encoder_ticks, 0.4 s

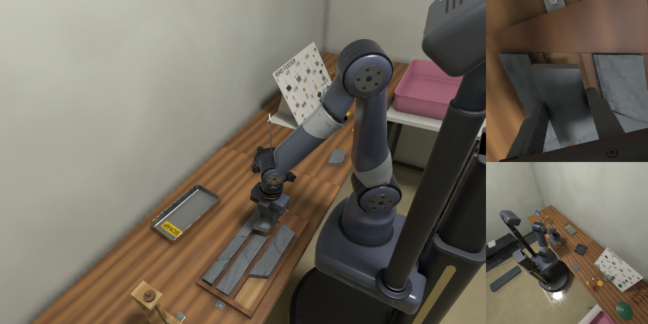R joints -30 18 121 -6 35 126, 332 142 78, 13 0 -99, -99 1 -13, 44. Torso joints 464. Base. Camera -21 684 866, 47 -60 -64, -83 -55 -10
1705,2254,3425,1975,2442,3478,44,464,0,0,2048

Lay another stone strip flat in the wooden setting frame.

1710,2287,3437,1968,2397,3476,34,464,0,0,2048
